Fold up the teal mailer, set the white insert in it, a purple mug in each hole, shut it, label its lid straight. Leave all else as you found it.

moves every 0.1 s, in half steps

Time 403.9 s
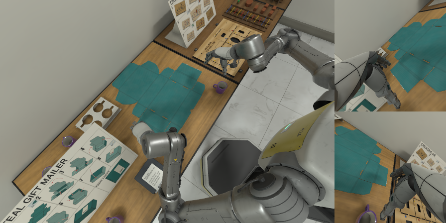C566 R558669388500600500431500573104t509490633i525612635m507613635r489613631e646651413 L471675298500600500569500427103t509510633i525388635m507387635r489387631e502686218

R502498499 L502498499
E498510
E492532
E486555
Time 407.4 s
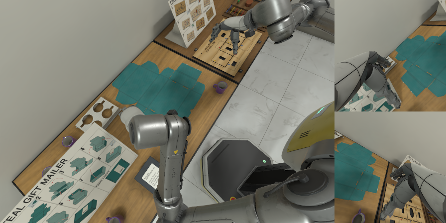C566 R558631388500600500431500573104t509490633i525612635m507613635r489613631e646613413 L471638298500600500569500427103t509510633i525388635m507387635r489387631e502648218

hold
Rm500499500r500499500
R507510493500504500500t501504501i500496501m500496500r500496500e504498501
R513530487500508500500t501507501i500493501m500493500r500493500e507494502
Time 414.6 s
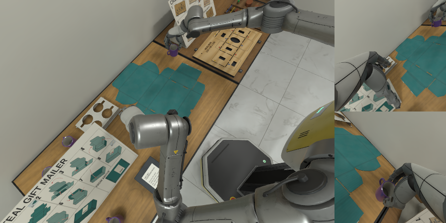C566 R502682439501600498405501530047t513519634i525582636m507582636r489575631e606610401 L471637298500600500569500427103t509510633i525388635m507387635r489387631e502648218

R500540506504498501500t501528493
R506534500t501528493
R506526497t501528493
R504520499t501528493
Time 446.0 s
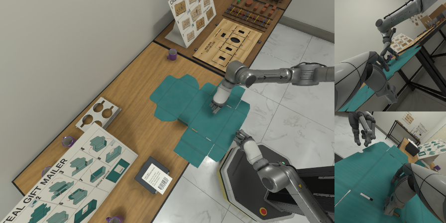C566 R564703345499600500442499419030t514518622i516582623m507547580r489544572e662661367 L585703300474580555533561428030t514481622i516417623m507453580r490456571e648670180

Rt500502502 Le468504483
Ri499503503 Le468504483
Le466504484
L495502503e464504488
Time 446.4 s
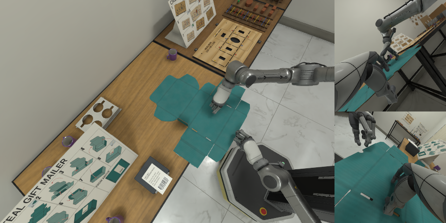C566 R564703345499600500442499419030t514519622i516582623m507547580r489544572e662661367 L585703300474580555533561428030t514481622i516417623m507453580r490456571e641671177

Rt500502502 L483500511
L472500516
L465500520
Ri499504502 L464502521
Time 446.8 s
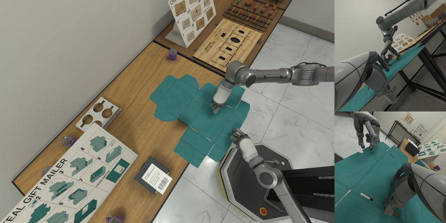C566 R564703345499600500442499419030t514519622i516582624m507547580r489544572e662661367 L580703303474579555533561428030t514481622i516417623m507453580r490456571e633673178

L465502520
L472496516
L485488507496494498500
L495480503491488494500
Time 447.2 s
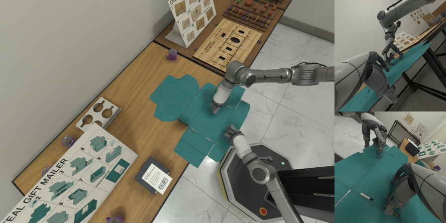C566 R564703345499600500442499419030t514519622i516582623m507547580r489544572e662661367 L574702306474580554535560428030t514482622i516417623m507453580r490456571e625675180

Ri499504502 L495472503487484494500
L490466507486482493500t500499500
L485462510484478489500e471514536
Ri499504502 L480460513481476489500t501496500
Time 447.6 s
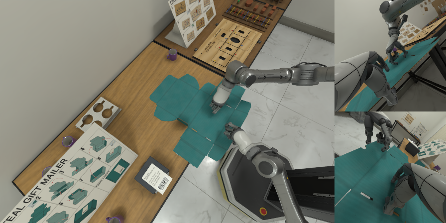C566 R564703345499600500442499419030t515519622i516583623m507547580r489544572e662661367 L572697307473587542549550428034t514485623i516417623m507453580r490456571e621677185

Rt500501502 L472462516480474487500t501494499
L468464521480474484500t501493499e460516581
L464470526482480488500t501492499e432510575
Rt500500502 L461476528485484488500t501492499e424506571
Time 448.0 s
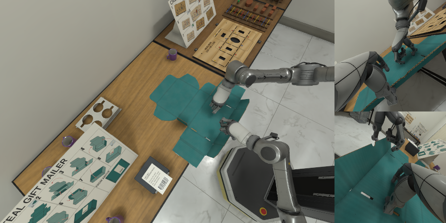C566 R564703345499600500442499419029t515520622i516583623m507547580r489544572e662661367 L566690310476594525565535433033t514485623i516417623m507453580r490456571e612680199

Rt500499502 L456486528487484487500t501492498e426500567
L455494529488484489500t502492498e429494563
L456500528489484490500t501492499e432490556
L460508526491486489500t501492499e435488547
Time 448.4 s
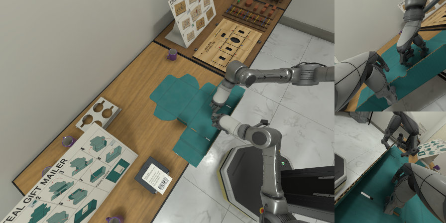C566 R564703345499600500441499419029t515520622i516583623m507547580r489544572e662661367 L557689315482597515575523438031t514483622i516417623m507453580r490456571e597679212

Ri499503502 L465512523492488491500t501491499e446488538
Rt499498502 L469514518494490494500e466492529
Ri499502502 L475514514498496497500
L483514511
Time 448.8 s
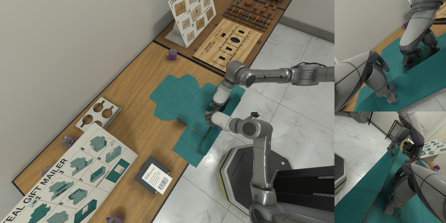C566 R564703345499600500441499419029t515520622i516583623m507547580r489544572e662661367 L551692319487599509580516443028t515479622i516417623m507453580r490456571e589677218

L488512508
L497504499t501496500
Rt499497501 L514492489503504505500
L534484476505510508500
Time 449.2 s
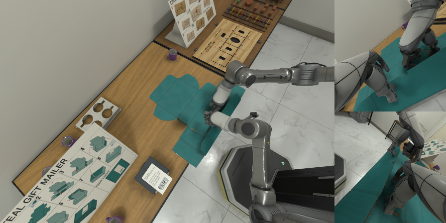C566 R564703345499600500441499419029t515519622i516583623m507547580r489544572e662661367 L552692318485598510579518442026t515478621i516417623m507453580r490456571e589677217

Rt499497502 L553484464509514511500t500498500e542510440
L558490453513518513500t500500501e544506417
L546500439512522511500t500502501e525494391
L522508427510524505500t500502500e497478378
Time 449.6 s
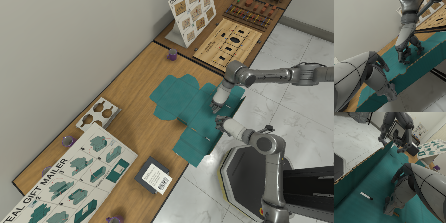C566 R564703345499600499442499419030t515519622i516583623m507547580r489544572e662661367 L563689309479596520569529434025t515477622i516417623m507453580r490456571e596678200

L480508418505522497500t499504500e463460376
L451508413500520488500e437442381
L439506413499518487500e430428388
L446508423498516489500
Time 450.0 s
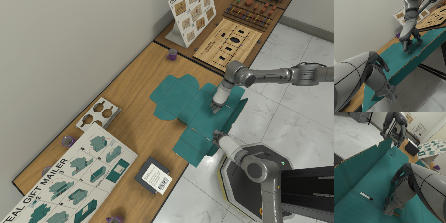C566 R564703345499600500441499419030t514519622i516582623m507547580r489544572e662661367 L555691291488596524560527425029t515481622i516417623m507453580r490456571e585666174

L464520447499510491500
L479524471498506494500
Ri499504503 L491514487499502498500
hold
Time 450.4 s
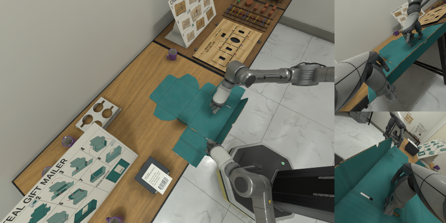C566 R564703345499600500441499419030t514519622i516582623m507547580r489544572e662661367 L550694282494597524557523421029t515481622i516417623m507453580r490456571e581658164

L501500502
hold
hold
L480496510500504500500
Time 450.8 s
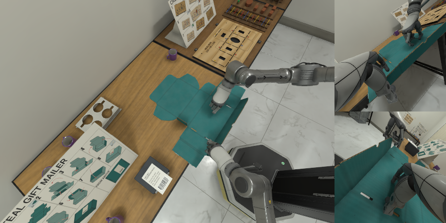C566 R564703345499600499441499419030t514519622i516582624m507547580r489544572e662661367 L550694283494597524557523421029t515481622i516417623m507453580r490456571e581659164

Ri499505502 L463492519501510502500
L467490519501514502500
L481488515504518502500
L486486519505522504500
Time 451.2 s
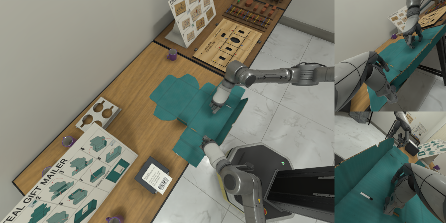C566 R564703345499600500441499419030t514519622i516582623m507547580r489544572e662661367 L543692287495596527546526415030t514481622i516417623m507453580r490456571e571654165

L487486525507526503500
L487484532507530503500
L491482537507534503500
L496482538508536502500
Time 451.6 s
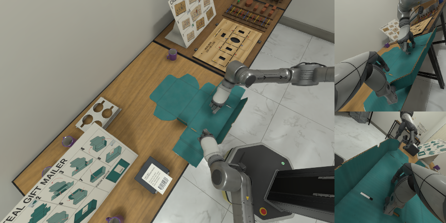C566 R564703345499600500441499419030t514519622i516582623m507547580r489544572e662661367 L541689294499595532525531408030t514482622i516417623m507453580r490456571e558645168

Ri499505502 L502484539508536502500
L507486541508534502500
L513490542509534499500t500498500
L519492540509536499500
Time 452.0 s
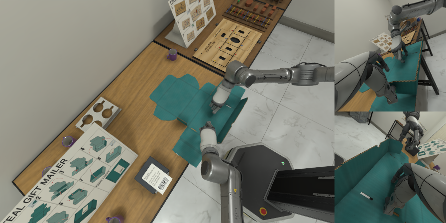C566 R564703345499600500441499419030t514519622i516582623m507547580r489544572e662661367 L543687303507593537500537407030t514482622i516417623m507453580r490456571e544634175

L523494540507536500500
Ri499506502 L528496536507536500500
L535498532508536497500
Ri499506503 L538502525508534497500t500499499
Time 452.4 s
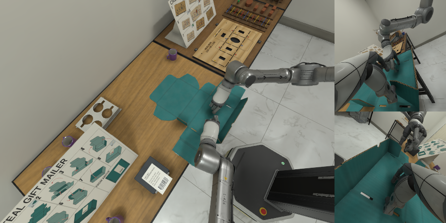C566 R564703345499600500441499419030t515519622i516583623m507547580r489544572e662661367 L550686310517590539476543413029t514481622i516417623m507453580r490456571e530618188

L540504522508534497500
L540504514507534496500
L539506508505532497500t500499500
L535506503503528498500
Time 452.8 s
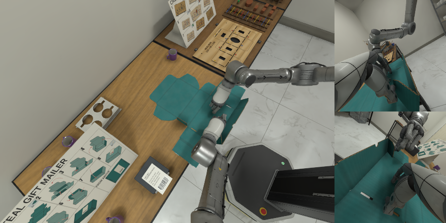C566 R564703345499600500442499419030t515519622i516583623m507547580r489544572e662661367 L558687313528588539457548423029t515481622i516417623m507453580r490456571e520602207

L531506499503522498500
L523506499501514497500
L517506501499508498500
Rt499497503
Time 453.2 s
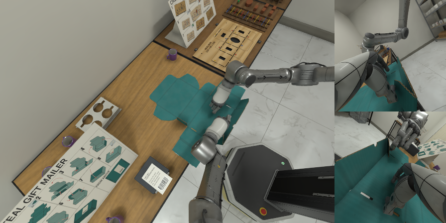C566 R564703345499600500442499419030t515519622i516583623m507547580r489544572e662661367 L563688313532587537451549428029t515480622i516417623m507453580r490456571e519599215

L503498501t500500501
L503484501
R504520500t499496502 L502468499
R504502500 L500452500
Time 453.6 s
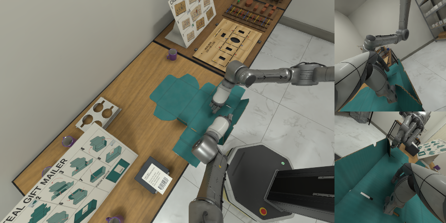C566 R564703345499600500442500419030t514519623i516583624m507547580r489544572e662661367 L563684312532587537451549428029t514481623i516417623m507453580r490456571e519597214

R506478501 L498442501
R504446500500502500500e497492509 L498452501494492502500t500501500
R509422499498506501500t500503500i501496500e498490511 L497470499488482503500
R521428499498516504500t501509499i502489498m500500498r500500497e516498506 L496494498484478505500
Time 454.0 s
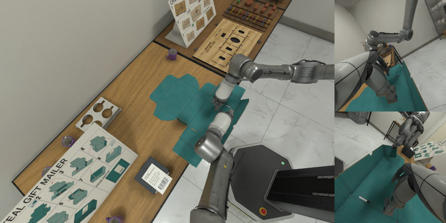C566 R565691345499600499439499421032t514518624i516585626m507547580r489544571e663660369 L561675313528590534457543421030t514481623i516417623m507453580r490456571e519592208

R530444502496528505500t501514497i502484496m500500496e538510497 L494510499485478507500
R537468505496534505500t501514497i502486496r500500497e551520486 L491520501484478508500
R538484507494536506500t499494499i499506500m500500502r500500502e554526477 L491522501483476506500
R537492505494536506500m500500502 L491522501484476505500
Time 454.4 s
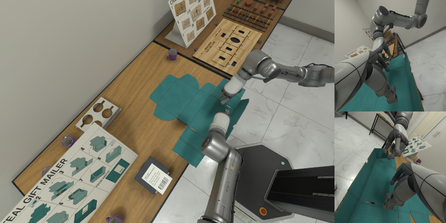C566 R572684346494600496421493439021t515525622i517577623m507547578r489544570e674664366 L559680312519595526470530410030t514482623i516417623m507453580r490456571e523606199

R537496505496534505500m500500503 L491522501485476507500
R537496505496534505500 L491522501484476508500
R537496502494536506500 L491524501484476508500
R537494502494536506500 L491522501485476507500
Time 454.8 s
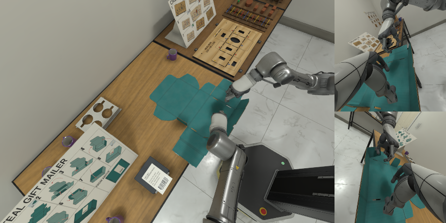C566 R580683347489599495408487463030t514519622i516583624m507547580r489544571e686670358 L556685312510598516485518403030t514482623i516417623m507453580r490456571e527618196

R537494505496536505500 L491522501485476507500
R537494505496534505500 L491522504484476508500
R537496502496534505500e539522435 L492524503484476508500
R537496502496536505500e534522428 L492526503484476508500
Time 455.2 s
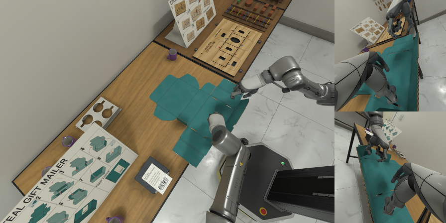C566 R587682348483598495402483489030t514519622i516583624m507547580r489544571e696675346 L553690312504600505503505400030t514482623i516417623m507453580r490456571e530626199

R537494502497536507500e532518427 L492530503484478508500
R535494503497534507500 L494538502487482506500
R535498503496534505500 L496544500491488504500
R535510503496536505500 L498540501495494503500
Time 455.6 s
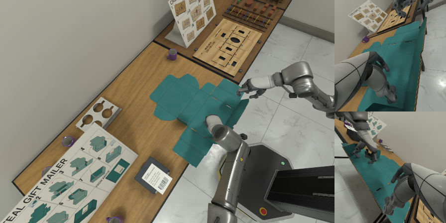C566 R595681350477597496404478516030t514519622i516583624m507547580r489544571e703678330 L551699312501600496515496401030t514482623i516417623m507453580r490456571e533633204

R534524502496534505500 L503532501
R523542499498522504500e532500439 L502522499
R512558500501510502500e538492485 L502516499
R504560500e532492501 L501514502
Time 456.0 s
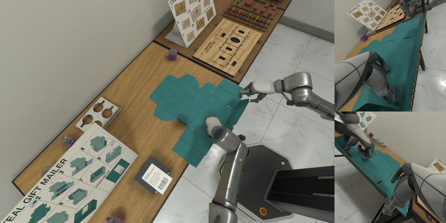C566 R599691350475597499407476530030t514519622i516583624m507547580r489544571e711678318 L551703312500600497515497401029t514482623i517418622m507453580r490456571e535636204

R503550501e518494495 L502516499
R502528499500500500500 L502516496t500499500
hold
R500500500 Li499497503
hold
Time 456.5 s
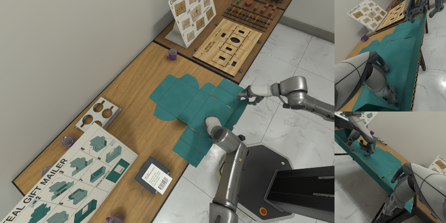C566 R599696350475597499408476530030t514519622i516583624m507547580r489544571e714677317 L551703312500600498515498401030t514482622i517419622m507453580r490456571e535636204

hold
Lt500498500i499496503
Li499495504
R498498501
Lt500498500
Lt500498501i499494504
